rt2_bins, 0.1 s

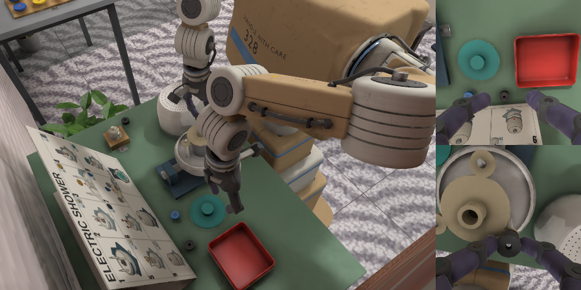R 273 -43 157, 0 0 -100, 18 -98 0, 18, tips 0 -17 146, 0 17 147. L 370 201 186, 0 0 -100, 0 100 0, 34, tips 0 26 146, 0 -25 146. Base. Camera 565 477 831, -33 -49 -80, -83 56 0

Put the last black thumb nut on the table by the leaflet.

0 128 128 128 128 128 172 249 128 128 128 128 128 128 128 128 128 128 128 128 185 128 128 128 128 128 128 128 128 128
